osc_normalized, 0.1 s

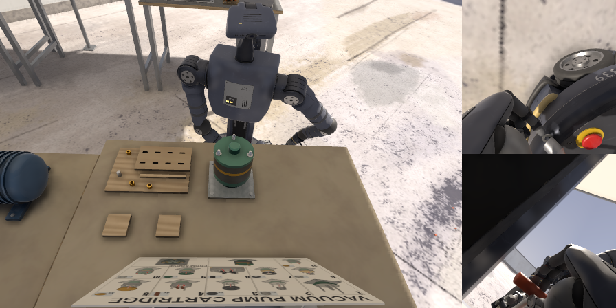R -95 181 353, -63 58 -52, -50 22 84, 12, tips 15 34 124, 21 62 125, 4 61 125, -13 58 121, -27 59 110. L -150 243 264, 28 -92 -28, 8 -26 96, 34, tips 10 -1 124, 16 -57 125, 6 -43 74, -10 -40 66, -22 -39 60. Base. Camera 1024 144 1490, -65 -11 -75, -23 97 6

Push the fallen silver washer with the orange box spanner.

[0.000, 0.000, 0.000, 0.000, 0.000, 0.000, 0.99, 0.000, 0.000, 0.000, 0.000, 0.000, 0.000, 0.000, 0.000, 0.000, 0.000, 0.000, 0.000, 0.000, 0.000, 0.000, 0.000, 0.000, 0.000, 0.000, 0.000, 0.000, 0.28, 0.000, 0.000, 0.000, 0.000, 0.000, 0.000, 0.000, 0.000, 0.000, 0.000, 0.000, 0.000, 0.000, 0.000, 0.000, 0.000, 0.000, 0.000]
